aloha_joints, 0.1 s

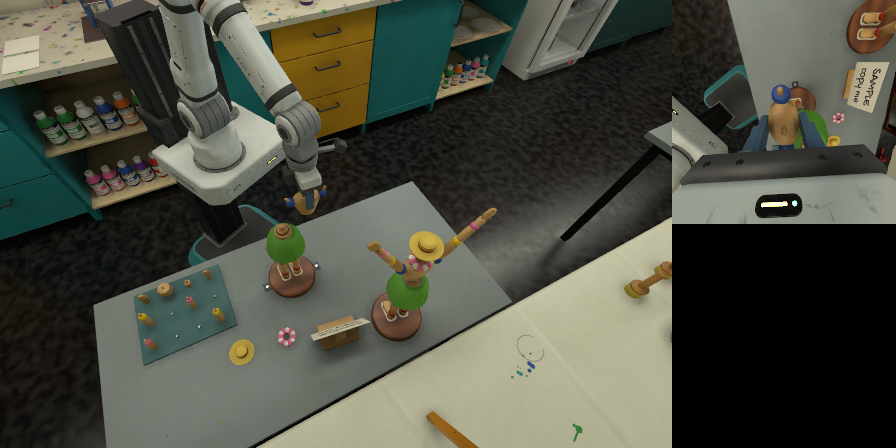R joints 5 9 122 1 49 114, 461 -32 1011, 0 1 -100, 88 -48 0, 42. Torso joints 487. Base. Camera 843 -414 1662, -35 46 -82, 79 61 1
[0.084, 0.149, 2.133, 0.011, 0.858, 1.984, 0.38, 0.487, 0.000, 0.000, 0.000]

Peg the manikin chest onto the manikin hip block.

[0.193, 0.087, 2.098, 0.005, 0.965, 1.857, 0.29, 0.487, 0.000, 0.000, 0.000]
